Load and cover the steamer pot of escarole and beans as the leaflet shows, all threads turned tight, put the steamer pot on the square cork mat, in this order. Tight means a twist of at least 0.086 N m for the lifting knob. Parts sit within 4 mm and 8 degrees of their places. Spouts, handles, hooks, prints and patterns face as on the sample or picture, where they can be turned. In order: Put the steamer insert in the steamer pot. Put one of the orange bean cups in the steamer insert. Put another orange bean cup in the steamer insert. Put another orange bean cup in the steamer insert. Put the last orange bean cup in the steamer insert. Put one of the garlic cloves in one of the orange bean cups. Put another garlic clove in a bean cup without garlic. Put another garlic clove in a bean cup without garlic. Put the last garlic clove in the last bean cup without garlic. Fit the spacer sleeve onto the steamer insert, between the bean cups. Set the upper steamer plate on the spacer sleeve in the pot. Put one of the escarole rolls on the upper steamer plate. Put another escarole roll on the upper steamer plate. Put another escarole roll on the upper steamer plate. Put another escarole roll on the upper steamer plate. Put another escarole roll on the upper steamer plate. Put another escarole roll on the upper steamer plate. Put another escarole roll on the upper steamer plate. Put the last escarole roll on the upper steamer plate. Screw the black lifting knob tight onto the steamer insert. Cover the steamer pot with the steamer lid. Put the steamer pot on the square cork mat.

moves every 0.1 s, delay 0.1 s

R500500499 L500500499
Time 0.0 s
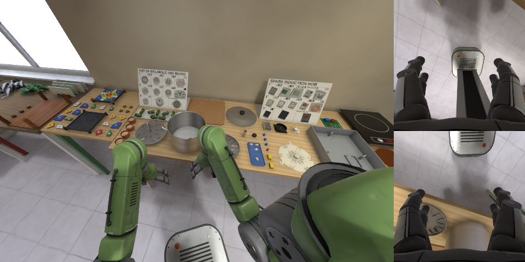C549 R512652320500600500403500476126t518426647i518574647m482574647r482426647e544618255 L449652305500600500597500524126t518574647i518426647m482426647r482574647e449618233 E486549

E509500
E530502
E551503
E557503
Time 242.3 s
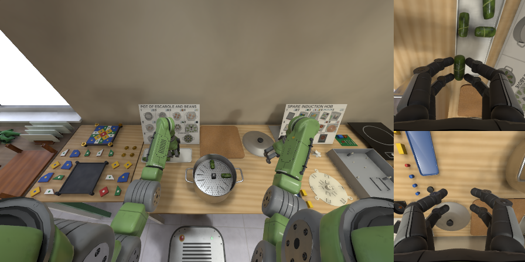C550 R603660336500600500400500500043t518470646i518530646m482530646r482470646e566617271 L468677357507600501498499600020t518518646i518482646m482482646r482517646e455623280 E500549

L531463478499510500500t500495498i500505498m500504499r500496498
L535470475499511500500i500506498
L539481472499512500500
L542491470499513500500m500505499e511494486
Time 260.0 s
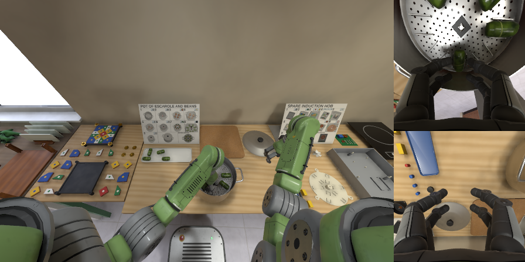C550 R603659336500600500400500500043t518470646i518530646m482530646r482470646e565616271 L511675309495600495574500433028t518522646i518478646m482478646r482522646e462620256 E500549

hold
L499499499
L499494499
L499487499t500501500i500499500m500499500
L501480500
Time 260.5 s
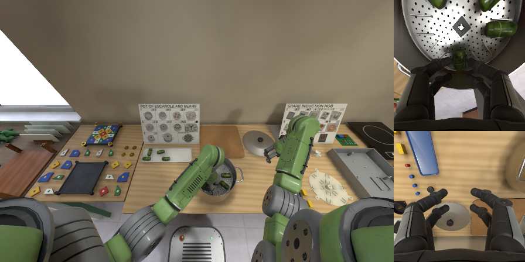C550 R603659336500600500400500500043t518470646i518530646m482530646r482470646e565616271 L511672309495600495574500433029t518522646i518478646m482478647r482522646e462618256 E500549

L501477502
L498482504500496500500
L492491507500491500500
L483497513501483501500
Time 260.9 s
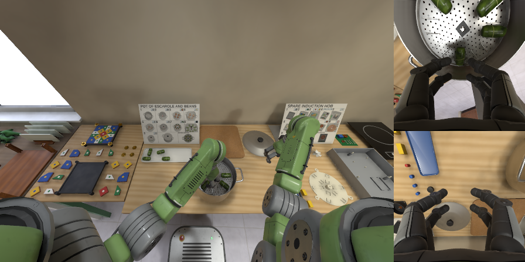C550 R603659336500600500400500500043t518470646i518530646m482530646r482470646e565616271 L510666312495600494579500438030t518523646i518477646m482477647r482523646e463615257 E500549

L475499519502475502500
L468500524503467502500
L464500528503462502500
L461500530503459502500
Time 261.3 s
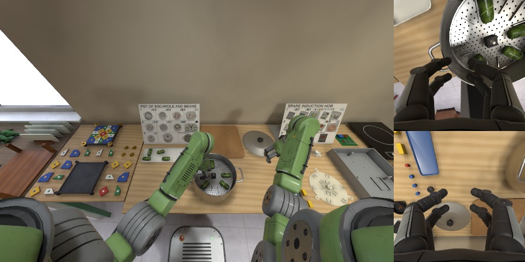C550 R603659336500600500400500500043t518470646i518530646m482530646r482470646e565616271 L497666322495600495598504481030t518523646i518477646m482477647r482523646e461617260 E500549

L461499530504458503500
L461499530504458503500
L461500530504459502500
L460503530504459502500
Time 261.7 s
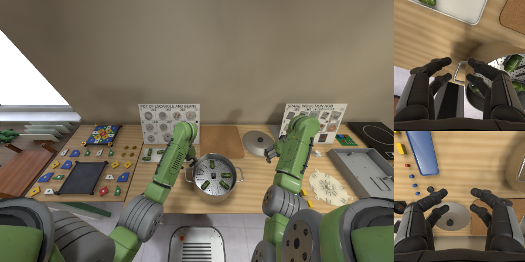C550 R603659336500600500400500500043t518470646i518530646m482530646r482470646e565616271 L480666336495600497590506543030t518523646i518477646m482477647r482523646e458619267 E500549

L461507530504459502500
L463514529504460502500
L464520528504462502500
L466526526504464501500
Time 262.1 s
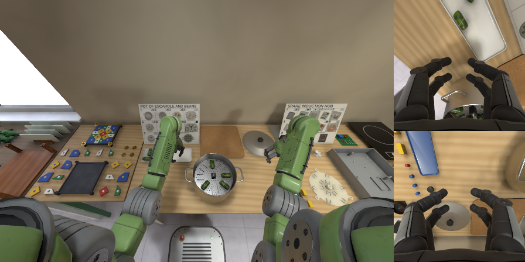C550 R603659336500600500400500500043t518470646i518530646m482530646r482470646e565616271 L464672349494600498549505587030t518523646i518477646m482477647r482523646e456624276 E500549

L469529524504467501500
L473529521503471501500
L478524517503476501500
L485516511503483501500
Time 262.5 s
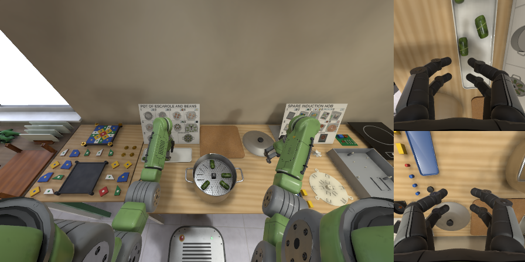C550 R603659336500600500400500500043t518470646i518530646m482530646r482470646e566616271 L451685359493600498503502600030t518523646i518477646m482477647r482523646e452629283 E500549

L491509506502490500500
L496504502
L499501500
hold
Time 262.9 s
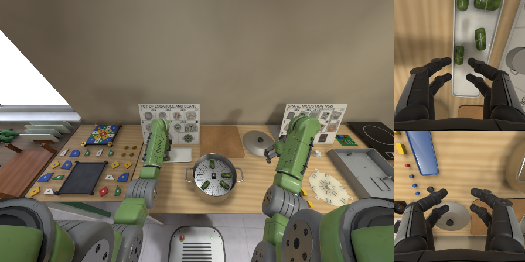C550 R603659336500600500400500500043t518470646i518530646m482530646r482470646e565616271 L450686361493600499497500600030t518523646i518477646m482477647r482523646e451630284 E500549

hold
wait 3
L500500498
hold
L500499499
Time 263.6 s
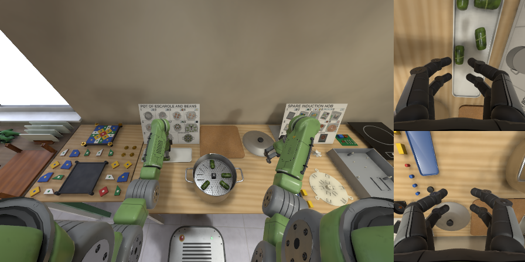C550 R603659336500600500400500500043t518470646i518530646m482530646r482470646e565616271 L450687361493600499497500600030t518523646i518477646m482477647r482523646e451630284 E500549

hold
L499503499
L498508499500499500500
L496512499501498500500
L493518499501497500500
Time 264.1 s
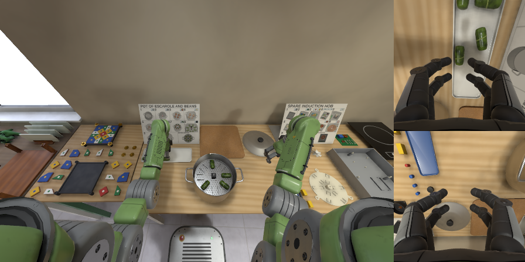C550 R603659336500600500400500500043t518470646i518530646m482530646r482470646e565616271 L449690361493600500496500600030t518523646i518477646m482477647r482523646e451631284 E500549

L492524498
L494523498500498500500
L497518499
L499515499
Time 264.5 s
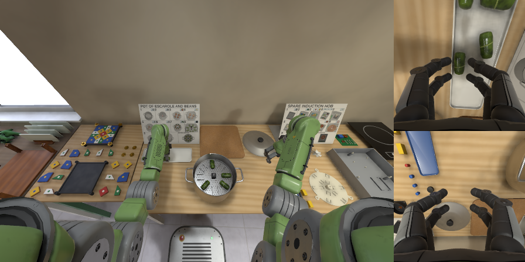C550 R603659336500600500400500500043t518470646i518530646m482530646r482470646e566616271 L447700360493600499493501600030t518523646i518477646m482477647r482523646e451633284 E500549

L500511499501500500500
L500506498
hold
hold
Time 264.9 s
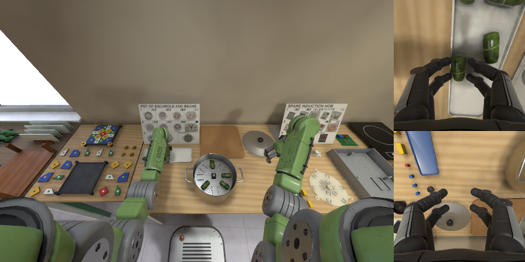C550 R603659336500600500400500500043t518470646i518530646m482530646r482470646e565616271 L447703360493600500493500600030t518523646i518477646m482477647r482523646e451634283 E500549

L499500499t500498500i500502500m500503500r500498500
Lt500496500i500504500m500505500r500496500
hold
Lt500496500i500504500m500502499r500496500
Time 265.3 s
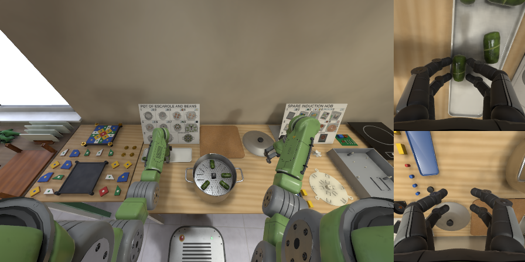C550 R603659336500600500400500500043t518470646i518530646m482530646r482470646e565616271 L447703361493600500493500600025t518520646i518479647m482478647r482519646e450634284 E500549

Lt500499499i500503499m500505498
Lt500497499i500506498m500508497r500495498
hold
L499495500m500508498
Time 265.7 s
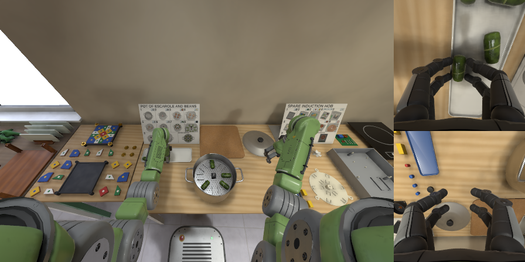C550 R603659336500600500400500500043t518470646i518530646m482530646r482470646e565616271 L447703360493600500493500600023t518519646i518481646m482478646r482517646e450634284 E500549

L500489500r500498499
L500481499
L499475498t500498499i500502499m500502499r500498499
L499478499m500501500r500498500
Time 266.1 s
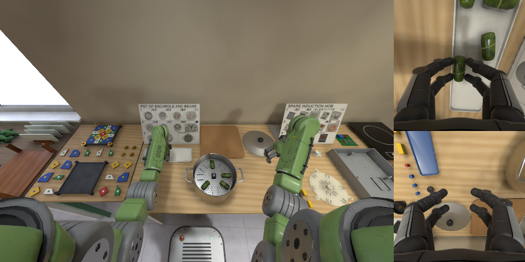C550 R603659336500600500400500500043t518470646i518530646m482530646r482470646e565616271 L447694360493600500493499600022t518519646i518481646m482481646r482518645e451633283 E500549

L500485499
L500492499m500502500
hold
hold
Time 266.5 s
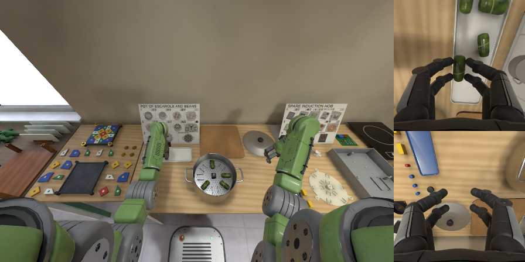C550 R603659336500600500400500500043t518470646i518530646m482530646r482470646e565616271 L447692360493600500493500600022t518519646i518481646m482480646r482518646e451632283 E500549

Lr500498499
hold
L499498499
L499497499
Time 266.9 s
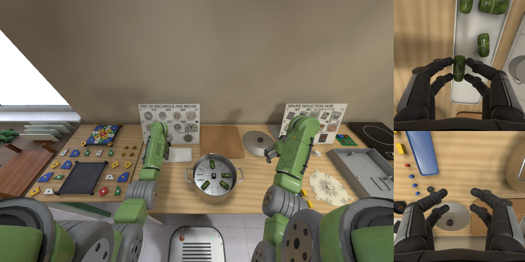C550 R603659336500600500400500500043t518470646i518530646m482530646r482470646e565616271 L447691361493600500493500600022t518519646i518481646m482480646r482518646e450632283 E500549

L499497499
hold
hold
L500498499
L500493498
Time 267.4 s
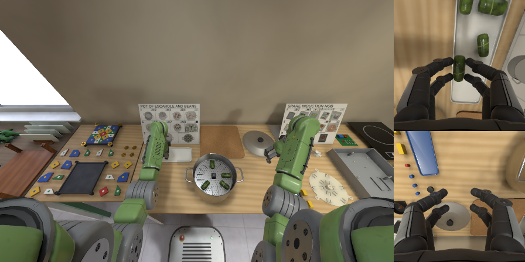C550 R603659336500600500400500500043t518470646i518530646m482530646r482470646e565616271 L447691361493600500493500600022t518519646i518481646m482480646r482518646e450631283 E500549

L502486497500501500500
L509475495500503500500
L518467491500506500500
L529465487500510500500
